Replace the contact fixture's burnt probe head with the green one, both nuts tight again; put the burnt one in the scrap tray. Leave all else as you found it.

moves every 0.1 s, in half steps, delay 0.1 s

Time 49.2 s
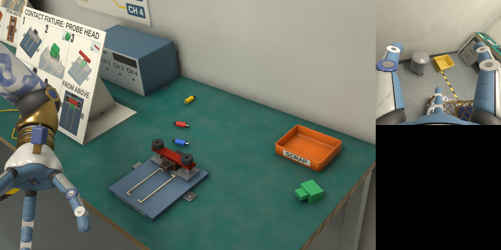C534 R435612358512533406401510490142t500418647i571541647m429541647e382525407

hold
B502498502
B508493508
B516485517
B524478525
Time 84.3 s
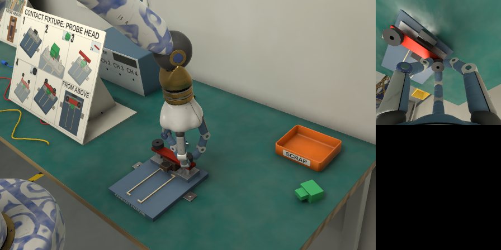C534 R489644436500600500592500460022t500480646i515511647m484510646e436524412

R496498499500388500500
R496498497500390502500
R498498498500390502500
R498498498500388502500
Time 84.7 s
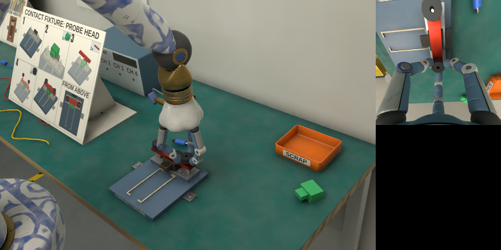C534 R489644436500600500592500540022t500480646i514511647m484510646e441523406

R496498497500386500500
R498500498500388500500
R498498498500390502500
R498498498500388502500
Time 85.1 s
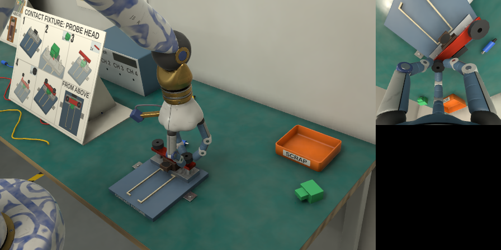C534 R489644436500600500531500595022t500480646i514511647m483510646e445522401

R498500498502390500500
R498498498502388500500
R500498498500388500500i485488491m514492493
R500498498500390500500
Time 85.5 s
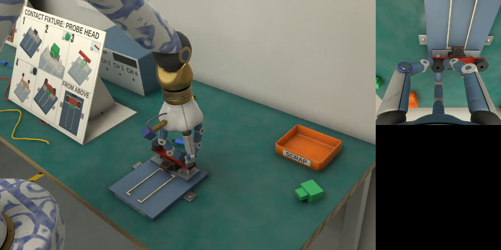C534 R488644436500600500450500587022t500480646i514511647m483510646e450523394

R500496498500390500500i486488491m515492492
R500494500500390500500e516504477
R500496500500388500500
R500496500500388500500
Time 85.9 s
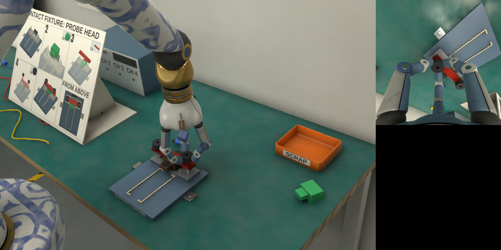C534 R488643436500600499403500522022t500480647i515510647m484510646e454524389

R500496500502388500500i485490492
R500496500502388500500
R500500500500388500500
R500500500500398500500
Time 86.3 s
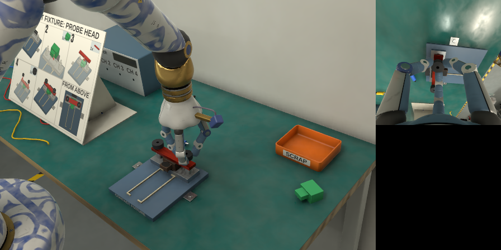C534 R489643436500600500418500442022t500480647i515510647m484510646e459527383

R500500500502436500500i484490491m513491493
R500498498502476500500
R498500500500496500500
hold
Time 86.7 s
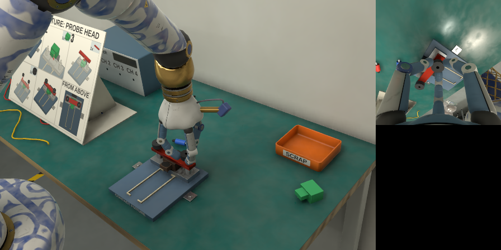C534 R489643436500600500438500421022t500480647i515510647m484510646e460528380

R500498500
R500488500
R500480500500504500500
R497482495500528500500
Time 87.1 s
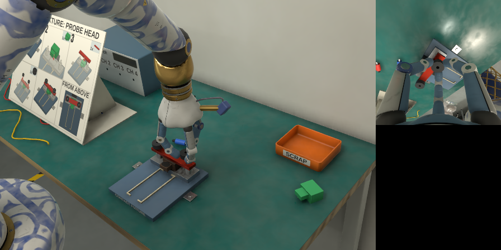C534 R489641436500600500437500422022t500480647i515510647m484510646e459527380

R494488491500558500500
R490496488500584500500
R486500485500602502500
R487502483498610502500
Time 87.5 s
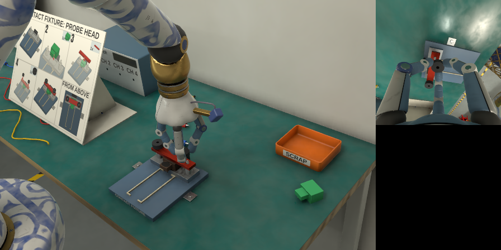C534 R486639433500600500405500469022t500480647i515510647m484510646e454522382

R487504483498610500500
R487506483498610500500
R487506483500610500500
R487508483500610500500t500513494i484491491
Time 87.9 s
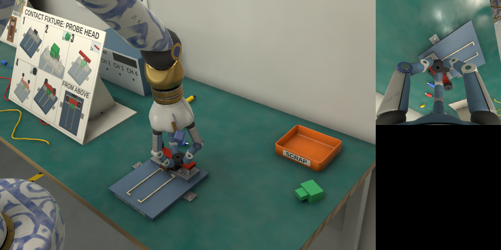C534 R483641429500600500413500549022t500480647i515510647m484510646e448519386

R487508483498610500500
R487508483498610502500
R489508484500610500500
R487508481500612500500
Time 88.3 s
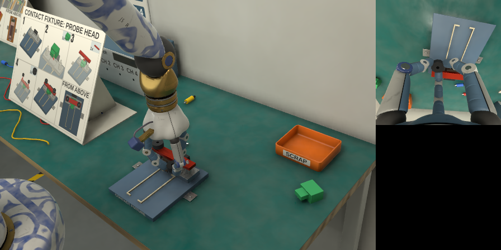C534 R481642426500600500476500597022t500480646i514511647m484510646e443517391

R487510483498612500500
R487510483498610502500
R487512483500610500500
R487516483500604500500
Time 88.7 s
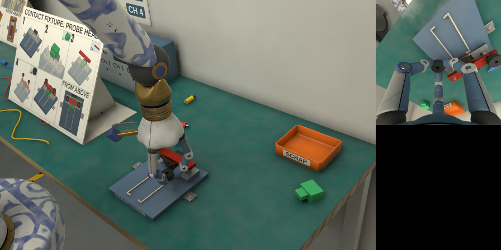C534 R478645422500600500555500583022t500480646i514511647m484510646e439516395

R488522486500594500500
R492532490498566500500
R495540495498536500500
R498536498500514500500
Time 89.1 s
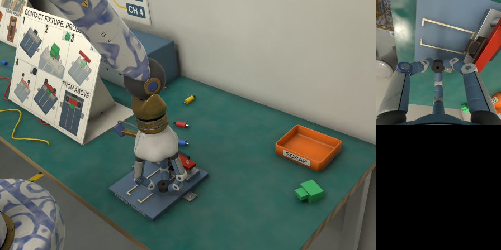C534 R476653420500600500590500544022t500480646i514511647m484510646e440519401

R500524498
R500512500
hold
Rm512492494
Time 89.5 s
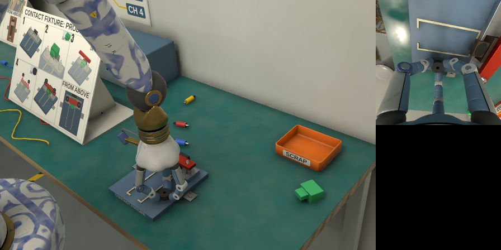C534 R476655420500600500590500544022t500480646i514511646m483510646e442521402

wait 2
Rt500507497i492495496m507496497
Rt500499500i500499500m501500500
Ri501500500m499500500
R500498500t500499500i501501500m499501500
R500486500t500498500i502501500m498501500
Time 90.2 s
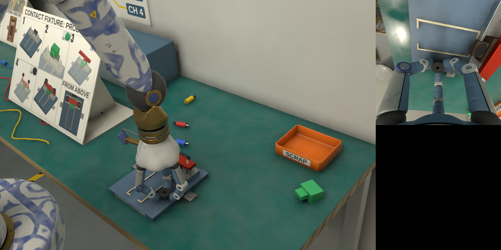C534 R476655420500600500589500545026t500478647i516512647m481511647e442521402

R500470500500504500500t500497500i502501500
R497452508500524500500t500492500i509504500m493504500
R497444518500550500500t500494500i509503500m494503500
R495456528500578500500
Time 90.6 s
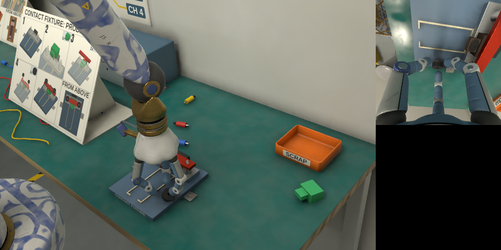C534 R476647421500600500594500533035t500473647i520514647m478513647e435516400

R494472535500598500500
R495484538498606500500
R495488538498610500500
R493490537500610500500
